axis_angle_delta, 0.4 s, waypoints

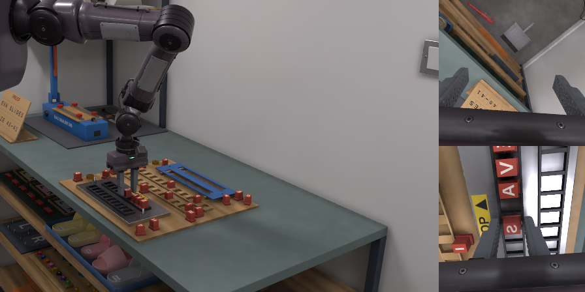R 216 -375 46, -1 0 -100, -73 69 0, 31. L 443 319 364, 0 0 -100, 0 100 0, 110. Base. Camera -1256 -801 683, 95 10 -31, 13 -99 5

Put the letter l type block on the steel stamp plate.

right position: 0.8 -0.1 2.7; rotation: -0.07 -0.14 0.99 2.5
left position: 0.0 0.0 0.0; rotation: -0.42 -0.91 -0.08 0.1
base: 0.0 0.0 0.0
